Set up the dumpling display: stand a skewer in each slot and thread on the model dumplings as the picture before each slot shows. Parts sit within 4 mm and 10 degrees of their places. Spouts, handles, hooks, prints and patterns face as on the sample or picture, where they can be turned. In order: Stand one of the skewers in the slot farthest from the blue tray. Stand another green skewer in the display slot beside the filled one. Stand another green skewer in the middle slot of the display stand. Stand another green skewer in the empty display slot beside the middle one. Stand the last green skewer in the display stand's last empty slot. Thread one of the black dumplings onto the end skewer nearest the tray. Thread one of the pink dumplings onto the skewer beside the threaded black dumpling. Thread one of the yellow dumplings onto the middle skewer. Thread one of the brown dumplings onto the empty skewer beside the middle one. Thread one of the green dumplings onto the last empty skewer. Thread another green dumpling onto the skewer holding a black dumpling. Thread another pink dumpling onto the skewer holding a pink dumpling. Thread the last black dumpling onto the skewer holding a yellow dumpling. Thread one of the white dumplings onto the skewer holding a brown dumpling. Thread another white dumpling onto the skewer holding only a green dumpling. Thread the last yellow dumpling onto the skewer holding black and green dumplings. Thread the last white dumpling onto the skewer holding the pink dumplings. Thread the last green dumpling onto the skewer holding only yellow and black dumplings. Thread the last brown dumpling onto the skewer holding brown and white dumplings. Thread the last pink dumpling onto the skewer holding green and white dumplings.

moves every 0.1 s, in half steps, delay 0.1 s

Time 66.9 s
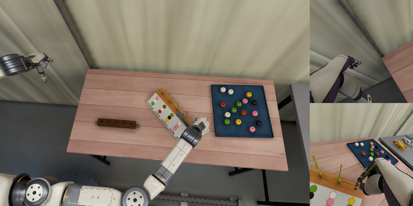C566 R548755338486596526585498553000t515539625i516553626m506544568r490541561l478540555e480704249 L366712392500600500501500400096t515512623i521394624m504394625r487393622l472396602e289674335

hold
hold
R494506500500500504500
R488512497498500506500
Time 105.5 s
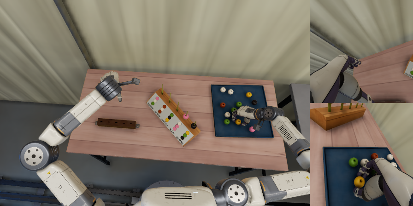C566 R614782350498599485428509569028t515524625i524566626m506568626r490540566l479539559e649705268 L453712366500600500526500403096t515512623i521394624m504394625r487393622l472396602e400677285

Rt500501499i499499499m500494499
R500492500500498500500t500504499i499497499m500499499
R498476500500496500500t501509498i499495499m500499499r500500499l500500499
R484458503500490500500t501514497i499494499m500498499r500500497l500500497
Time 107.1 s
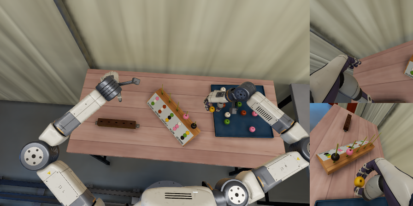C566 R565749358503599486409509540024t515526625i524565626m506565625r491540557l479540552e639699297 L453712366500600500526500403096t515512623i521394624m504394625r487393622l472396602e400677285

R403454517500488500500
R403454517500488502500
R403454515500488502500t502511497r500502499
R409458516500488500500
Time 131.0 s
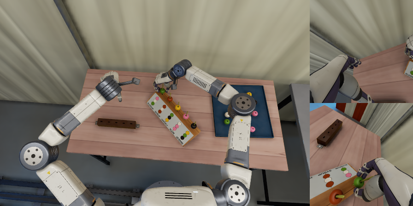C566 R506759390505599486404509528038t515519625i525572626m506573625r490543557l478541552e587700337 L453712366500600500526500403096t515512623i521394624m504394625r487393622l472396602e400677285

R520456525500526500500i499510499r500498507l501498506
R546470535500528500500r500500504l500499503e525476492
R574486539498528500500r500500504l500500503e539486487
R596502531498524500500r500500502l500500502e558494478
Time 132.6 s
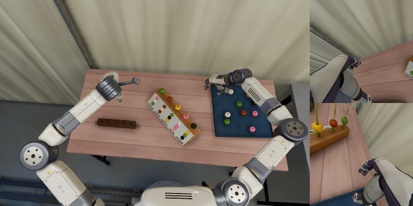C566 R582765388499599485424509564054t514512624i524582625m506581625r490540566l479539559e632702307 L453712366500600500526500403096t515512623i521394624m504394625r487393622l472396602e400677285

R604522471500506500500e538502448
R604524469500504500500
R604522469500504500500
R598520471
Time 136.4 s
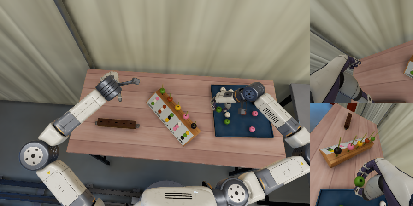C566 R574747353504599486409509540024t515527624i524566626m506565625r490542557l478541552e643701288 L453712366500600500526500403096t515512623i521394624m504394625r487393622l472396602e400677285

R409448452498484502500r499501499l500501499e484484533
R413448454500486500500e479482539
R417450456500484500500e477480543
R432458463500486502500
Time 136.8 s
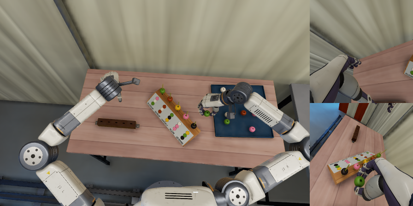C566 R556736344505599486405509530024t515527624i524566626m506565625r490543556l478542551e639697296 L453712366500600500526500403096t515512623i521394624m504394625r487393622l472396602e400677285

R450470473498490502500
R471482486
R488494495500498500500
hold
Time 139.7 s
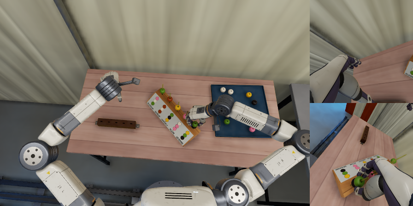C566 R548755338505599486404509526026t515526625i524567626m506566625r490543556l478542551e638701298 L453712366500600500526500403096t515512623i521394624m504394625r487393622l472396602e400677285

R500484500t500495500i500506500m500506500
R502466500500504500500t500485500i500515500m500516500r500499504l500500503
R506450504500514500500t500488500i500512500m500513500l501498505
R515442511500524500500r500498507l501497505
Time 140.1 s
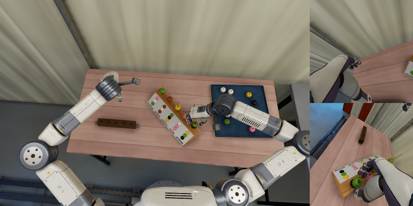C566 R548749338505599486405509531050t515514625i524579626m506579626r490542559l478541553e639700297 L453712366500600500526500403096t515512623i521394624m504394625r487393622l472396602e400677285

R534456524500526500500l501498504
R556476534500526500500r500499505l500500503
R577500541500524500500r500500502l500500502
R591516544500522500500t500501500r500500502l500500502
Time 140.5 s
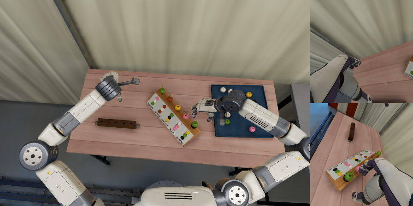C566 R559743345502599486413509548055t515512625i524582626m506582625r490540565l478540558e643700290 L453712366500600500526500403096t515512623i521394624m504394625r487393622l472396602e400677285

R595528541500516500500
R596532537500514500500
R596534533500512500500
R596536529500510500500
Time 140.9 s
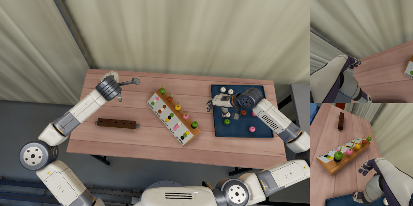C566 R579750352500599485419508558054t515512625i524582626m506582625r490540566l478539559e646702281 L453712366500600500526500403096t515512623i521394624m504394625r487393622l472396602e400677285

R598538527500508498500
R599538525500508498500
R597538523500508500500
R599538521500508500500e503506486
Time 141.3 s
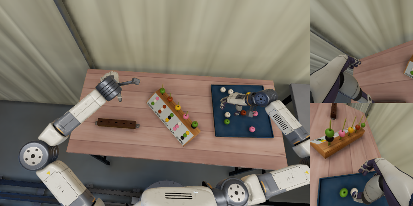C566 R599757358499599485422509562054t515512625i524582626m506582625r490540566l478539559e648702276 L453712366500600500526500403096t515512623i521394624m504394625r487393622l472396602e400677285

R599538517500506498500e503508490 Le502504502
R599536515500506498500
R599536515500506500500
R598538511500506500500
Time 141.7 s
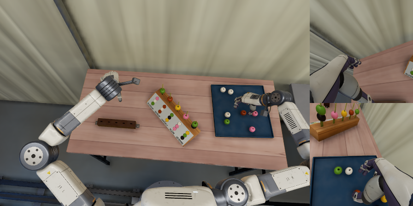C566 R620765361498599485425509566054t515512625i524582626m506582625r490540566l478539559e648703275 L453712366500600500526500403096t515512623i521394624m504394625r487393622l472396602e400677285

R594536510
R584532508500504498500
R564524504500504498500
R542516503
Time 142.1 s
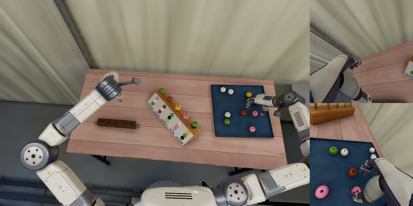C566 R638772362498599485427509568054t515512625i524582626m506582625r490540566l478539559e647703278 L453712366500600500526500403096t515512623i521394624m504394625r487393622l472396602e400677285

R522506501
hold
hold
hold
R500512500t500505500i499495500m500495500
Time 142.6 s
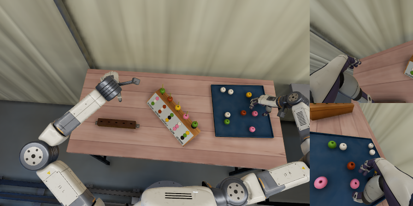C566 R640773362498599485427509568054t515512625i524582626m506582625r490540566l478539559e647703279 L453712366500600500526500403096t515512623i521394624m504394625r487393622l472396602e400677285

R500522500
R498534500i500495500m500495500
R498536502t500504500i500495500m500495500
R498534500500502500500t500504500i500495500m500495500
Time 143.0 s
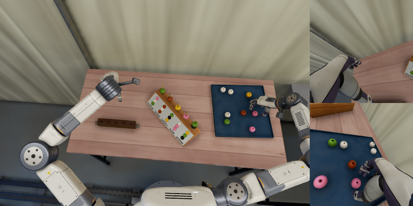C566 R640778362498599485428509568045t515517625i524577626m506576625r490540566l478539559e646704280 L453712366500600500526500403096t515512623i521394624m504394625r487393622l472396602e400677285

R500526500t500504500i500494500m500495500
R500514500t500505500i500494500m500495500
Rt500505500i500494500m500495500
R500500500t500506500i500494500m500495500
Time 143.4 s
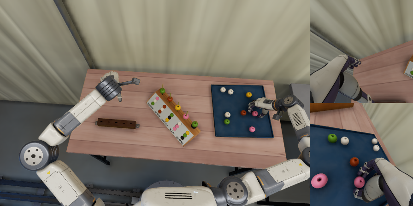C566 R640782363498599485428509569033t515522625i524570626m506570625r490540566l478539559e646704281 L453712366500600500526500403096t515512623i521394624m504394625r487393622l472396602e400677285

Rt500506500i500494500m500495500
Rt500506500i500494500m500495500
Rt500503499i500498499m500499499
R500490500500498500500t501508498i499497499m500498499r500500499
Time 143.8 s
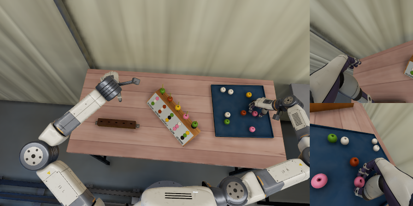C566 R640782363498599485428509569026t515525625i524565626m506566626r490540566l478539559e646704281 L453712366500600500526500403096t515512623i521394624m504394625r487393622l472396602e400677285

R498476500500496500500t501512497i499496498m500497498r500500497l501500497
R484458499500492500500
R460446495500484500500i499494499m500495499r500500497
R436440494500480500500i499494499r500500497l501501498
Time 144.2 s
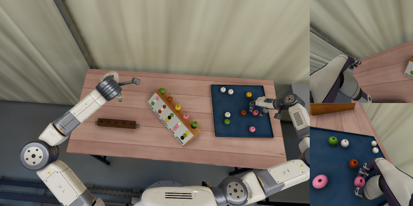C566 R638776362499599485425509566024t515527625i524565625m506566625r490540563l479539557e647703279 L454712366500600500526500403096t515512623i521394624m504394625r487393622l472396602e400677285

R418440490500480500500t501510498l501501498
R406444490500482500500m500495498r500500497l500501498
R402448489500484502500
R402452489500486502500r500501497l500500498
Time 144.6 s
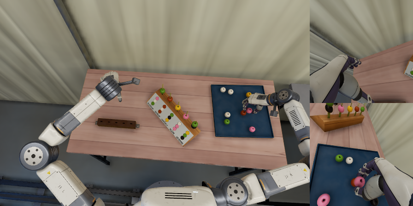C566 R620764360501599485417509554024t515526625i524565626m506566626r490540560l479541554e647703277 L453712366500600500526500403096t515512623i521394624m504394625r487393622l472396602e400677285

R400454489500488502500
R398456489500488500500r500501498l500501498
R398456489498488500500
R398458489498488500500
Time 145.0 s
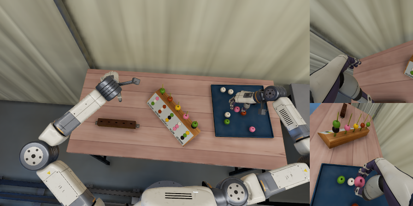C566 R600754358503599486412509547024t515526625i524565626m506566625r490541558l478541552e646702281 L453712366500600500526500403096t515512623i521394624m504394625r487393622l472396602e400677285

R400460489500488502500r500501499l500501499
R398462489500488502500
R398460489500488502500
R397460489500488500500r500501499e476488555 Le500500500
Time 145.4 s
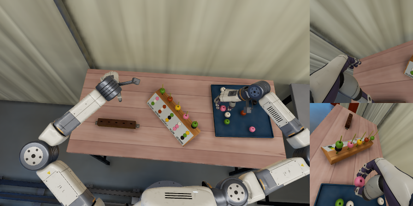C566 R578746356504599485408509539024t515526625i524565626m506566625r490542557l478542551e643702289 L453712366500600500526500403096t515512623i521394624m504394625r487393622l472396602e400677285

R397462489500490500500
R397462489500490500500
R397462489500488502500
R402462491500488502500
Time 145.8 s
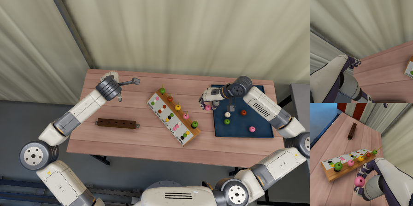C566 R557738354505599486405509531024t515526625i524565626m506566625r490543556l478542551e636699302 L453712366500600500526500403096t515512623i521394624m504394625r487393622l472396602e400677285

R408466490500490500500
R424472491500492500500e461482547
R446480494500494500500e472484532
R470488496e481486519
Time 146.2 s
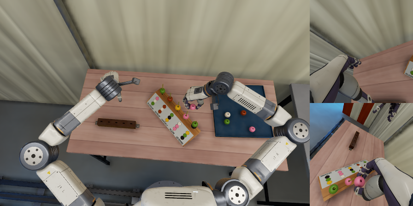C566 R539731352506599486403509524024t515526625i524565626m506566625r490543556l478542551e627696313 L453712366500600500526500403096t515512623i521394624m504394625r487393622l472396602e400677285

Re494496506
R498498500500500502500
hold
hold
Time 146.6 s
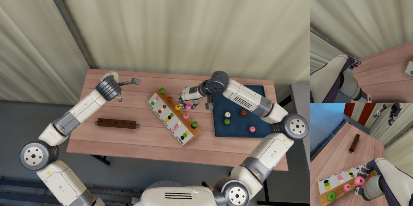C566 R536730351506599486403509524024t515526625i524565626m506566625r490543556l478542551e626695313 L453712366500600500526500403096t515512623i521394624m504394625r487393622l472396602e400677285

R502508500
R506522496
R506532496
R504532496
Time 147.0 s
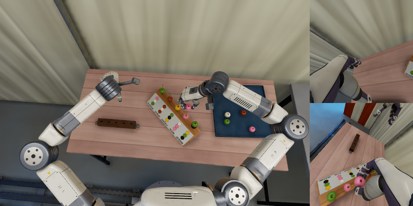C566 R537733351505599486403509524024t515526625i524565626m506566625r490543556l478542551e627697312 L453712366500600500526500403096t515512623i521394624m504394625r487393622l472396602e400677285

R502528498
R500528500
R500532500
R500540500
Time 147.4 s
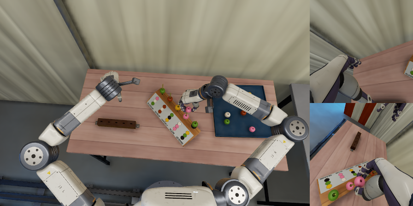C566 R537739351505599486403509524024t515526625i524565626m506566625r490543556l478542551e628699312 L453712366500600500526500403096t515512623i521394624m504394625r487393622l472396602e400677285

R498552500
R498564500
R498560498
R498544498
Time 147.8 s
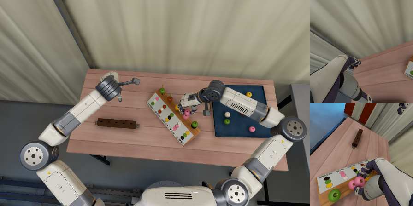C566 R537751351506599486403509524024t515526625i524565626m506566625r490543556l478542551e628703312 L453712366500600500526500403096t515512623i521394624m504394625r487393622l472396602e400677285

R498524500
Rt502510497
R500502500
hold
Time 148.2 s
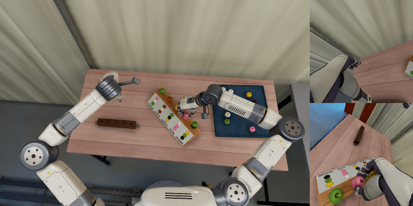C566 R537755351505599486403509524024t515526625i524565626m506566625r490543556l478542551e628704312 L453712366500600500526500403096t515512623i521394624m504394625r487393622l472396602e400677285

hold
hold
hold
hold
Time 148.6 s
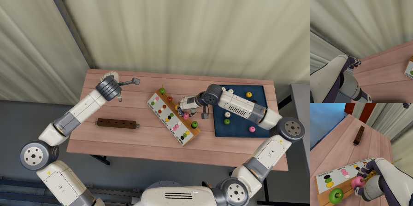C566 R537755351505599486403509524024t516527624i524565626m506566625r490543556l478542551e628704312 L453712366500600500526500403096t515512623i521394624m504394625r487393622l472396602e400677285

R500500500500502500500t500506499i500496499m500497499
R500500500500504500500t500501500i500499500m500499500
R500500500500506500500t500498500i500502500m500502500
R500496500500506500500t500497500i500504500m500504500e504490498
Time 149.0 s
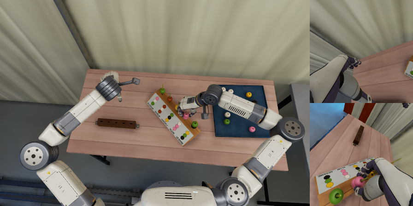C566 R537755351505599486404509525025t515525624i524565626m506566625r490543556l478542551e629704312 L453712366500600500526500403096t515512623i521394624m504394625r487393622l472396602e400677285

R500482500t500493500i500511500m500509500r500499501l500499501
R502466502500506500500t500486500i500517499m500514500r500497503l501498504
R508456507500518500500t500489500i500513499r500498506l500499503
R517452511500530500500t500494500i500506500r500499504l501498505
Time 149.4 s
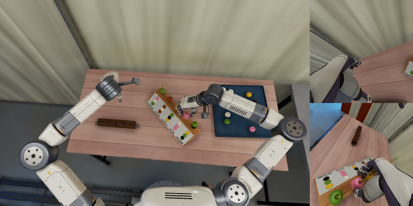C566 R537751351504599486405509530047t515516625i524579626m506577625r490541558l478541553e629701311 L453712366500600500526500403096t515512623i521394624m504394625r487393622l472396602e400677285

R535464520500536500500i500501500r500500503l500500503
R550476527500540500500r500500502l500500503
R564490534500540500500r500500502l500500502
R576500535500540500500r500500502
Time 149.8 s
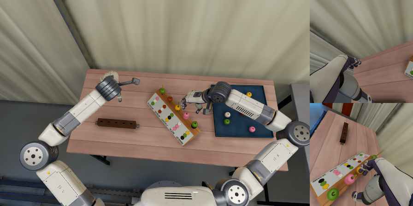C566 R545744355500599485417508554054t515513624i524582625m506581625r490540562l478540557e635700304 L453712366500600500526500403096t515512623i521394624m504394625r487393622l472396602e400677285

R586512536500540500500r500500502
R592520534500540500500r500500502l500500501
R598526535500538498500r500500502
R600530533500538498500
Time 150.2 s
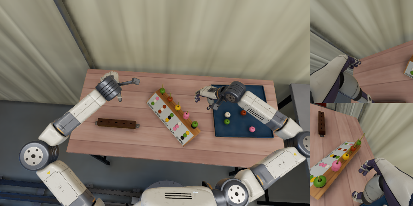C566 R563746363496599486436508576054t515513624i524582625m506581625r490540565l478540559e641702293 L453712366500600500526500403096t515512623i521394624m504394625r487393622l472396602e400677285

R604532529500540500500l501499501
R606534527500540500500
R609534525500540500500
R607536525500538498500
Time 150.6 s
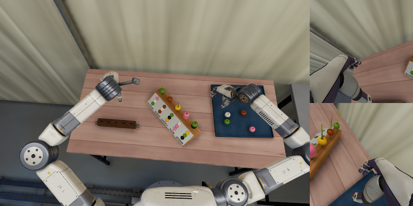C566 R585753369492599487460509591054t515513624i524582625m506581625r490540566l479539560e645702284 L453712366500600500526500403096t515512623i521394624m504394625r487393622l472396602e400677285

R605536523500538498500
R607536523500540500500
R609536521502540500500
R607536519502540498500
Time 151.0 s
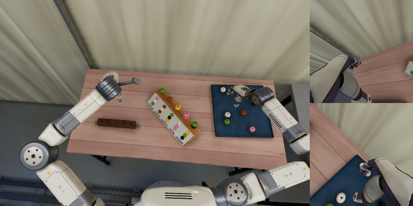C566 R607761374488599490487509599054t515513624i524582625m506581625r490540566l479539560e647702278 L453712366500600500526500403096t515512623i521394624m504394625r487393622l472396602e400677285

R607536519500540498500
R605536517500538500500
R601536517500538500500
R593530514500536498500
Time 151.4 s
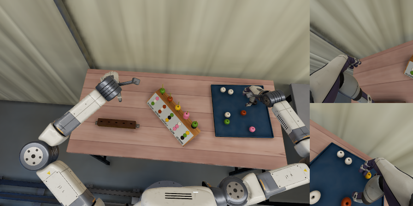C566 R630768378486599493515509598054t515513624i524582625m506581625r490540566l479539560e647702277 L453712366500600500526500403096t515512623i521394624m504394625r487393622l472396602e400677285

R571522511500528498500
R548514507500518498500
R524508504
hold
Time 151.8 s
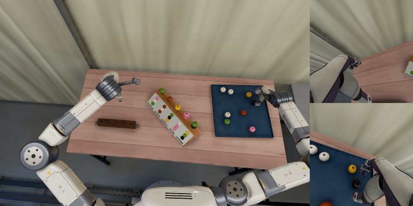C566 R643773380486599496533509594054t515513624i524582625m506581625r490540566l479539560e647703279 L453712366500600500526500403096t515512623i521394624m504394625r487393622l472396602e400677285

R500500502502500500500
hold
hold
R498510498t500505500i500495500m500495500
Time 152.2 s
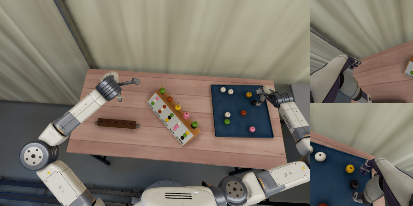C566 R644773380486599496533508594054t515513624i524582625m506581625r490540566l479539560e647703279 L453712366500600500526500403096t515512623i521394624m504394625r487393622l472396602e400677285

R498522498
R498534500i500495500m500495500
R498538500t500504500i500495500m500495500
R498534500t500504500i500495500m500495500
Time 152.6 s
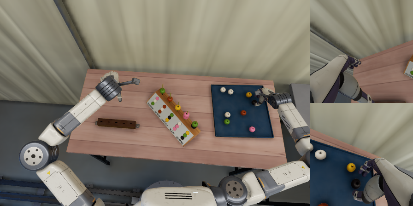C566 R643778380486599496533508594045t515517625i524577625m506576625r490540566l479539560e646704280 L453712366500600500526500403096t515512623i521394624m504394625r487393622l472396602e400677285

R500526498t500504500i500495500m500495500
R500514498t500504500i500495500m500495500
Rt500504500i500495500m500495500
Rt500504500i500495500m500495500
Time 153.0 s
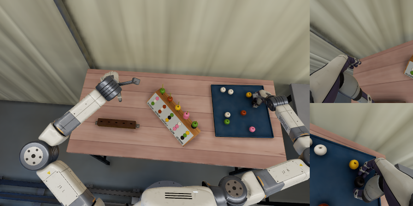C566 R643782380486599497533508594034t515522625i524570625m506570625r490540566l479539560e646704281 L453712366500600500526500403096t515512623i521394624m504394625r487393622l472396602e400677285

Rt499505500i500495500m500495500
Rt499505500i500495500m500495500
Rt499500500i500495500m500495500
R500492500t501504499i499498499m500498499
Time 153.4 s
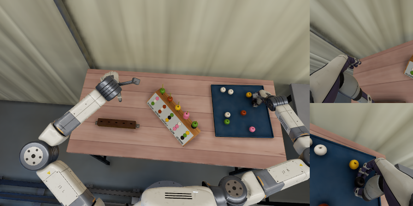C566 R643782380486599496533508594026t515524625i524565626m506565626r490540566l479539560e646704281 L453712366500600500526500403096t515512623i521394624m504394625r487393622l472396602e400677285

R500478500498498500500t501510498i499497499m500497498r500501498l500500498
R488466499500488500500t502512497r500500497
R470460496500476500500t501512497i500496499m500496498l501500497
R449456491500468500500t501510498r500500497
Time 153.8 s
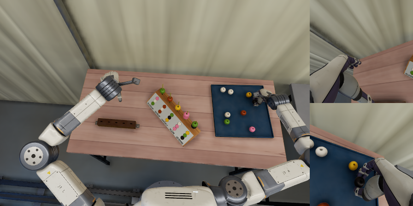C566 R641777380486599495528508596025t515526624i524566626m506565625r490540564l479539558e647703279 L453712366500600500526500403096t515512623i521394624m504394625r487393622l472396602e400677285

R431456487500464500500i499494498r500500497l501501497
R417456486500462500500
R409456486500462500500i499495499r500500497l500500498
R405458486500462502500l500500498
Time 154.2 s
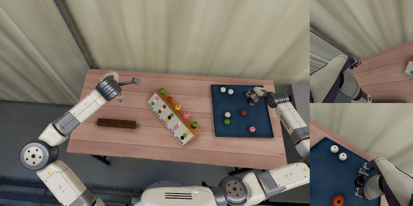C566 R627768377488599492502508600025t515526624i524565625m507565625r491540561l479540555e647702277 L453712366500600500526500403096t515512623i521394624m504394625r487393622l472396602e400677285

R403460485498462502500r500500497l500500498
R403460487498462500500
R403462487500462500500r499501498l500501498
R403462487500462502500
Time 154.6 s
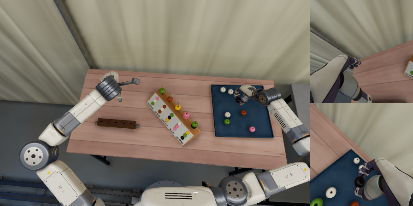C566 R607760374491599489475509596025t515526624i524565626m507565625r491540558l479540553e646702280 L453712366500600500526500403096t515512623i521394624m504394625r487393622l472396602e400677285

R403464487500464502500
R402464489500464500500r500502499l500501499
R400464489500462500500
R401464487498462502500e478500553
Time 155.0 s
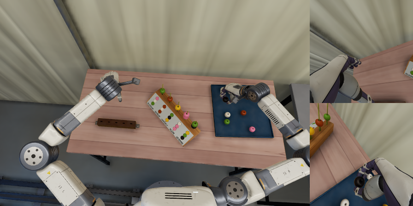C566 R586752371494599487450509586025t515526624i524565626m507565625r490542556l478541551e643703288 L453712366500600500526500403096t515512623i521394624m504394625r487393622l472396602e400677285

R403464487498462502500e474496556
R404464490500464500500e470496558
R402466489500462500500e466496564
R402466489500462500500
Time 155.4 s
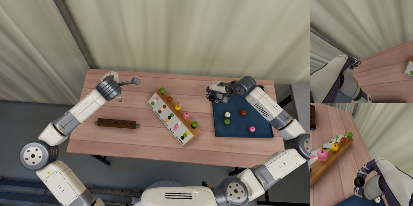C566 R566744369498599486429509570025t515526624i524565626m507565625r490543556l478542551e637703300 L453712366500600500526500403096t515512623i521394624m504394625r487393622l472396602e400677285

R402464489500462502500
R402464489500464502500
R402466489500464500500
R406466490500464500500e438488562
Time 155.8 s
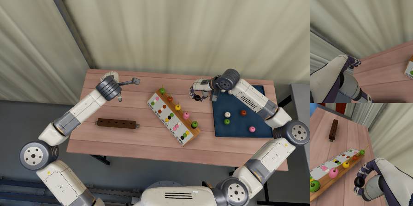C566 R545737367502599485412508547025t515526624i524565626m507565625r490543556l478542551e626702314 L453712366500600500526500403096t515512623i521394624m504394625r487393622l472396602e400677285

R410468490500466500500e438486556
R426474491500472500500e447490545
R448482495500480500500e458492531 Le500498498
R472488498500490502500
